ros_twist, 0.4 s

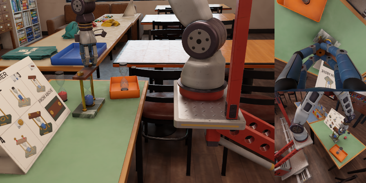R 735 -200 985, 0 0 -100, -57 82 0, 0, tips 18 -6 146, 18 7 146, -18 7 146, -18 -7 146. Base. Camera 369 939 1337, 12 -91 -39, -99 -12 -3

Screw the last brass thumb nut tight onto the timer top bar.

twist: {linear: {x: 0.000, y: 0.000, z: -0.001}, angular: {x: 0.00, y: 0.00, z: -2.24}}
gripper: {position: 0.000}
thumb: {thumb_x: 0.000, thumb_y: 0.003, thumb_z: 0.001}
index: {index_x: 0.000, index_y: -0.003, index_z: 0.000}
middle: {middle_x: 0.000, middle_y: -0.003, middle_z: 0.000}
ring: {ring_x: 0.000, ring_y: 0.000, ring_z: 0.000}
cmd_vel: {linear: {x: 0.000, y: 0.000}, angular: {z: 0.000}}
